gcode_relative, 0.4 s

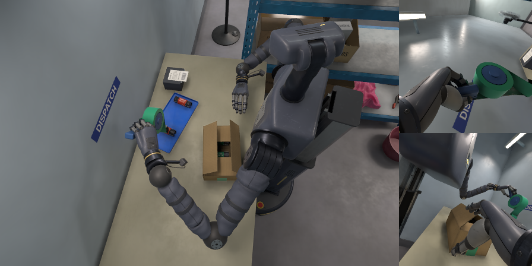R 206 -114 148, -33 69 -64, 1 68 73, 96, tips 15 -12 123, 21 106 124, 4 106 126, -13 106 122, -28 105 102. L 524 256 396, 78 -28 -56, -19 74 -64, 16, tips 14 -30 124, 22 -60 125, 4 -61 125, -13 -56 121, -28 -58 109. Base. Camera 132 497 1164, 21 -36 -91, -92 -38 -7

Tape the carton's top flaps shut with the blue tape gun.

T2 G91 G1 X0.0 Y0.0 Z0.0 A0.0 B0.0 C0.0 S0.6
T2 M100 (little) -0.3 -2.0 0.4
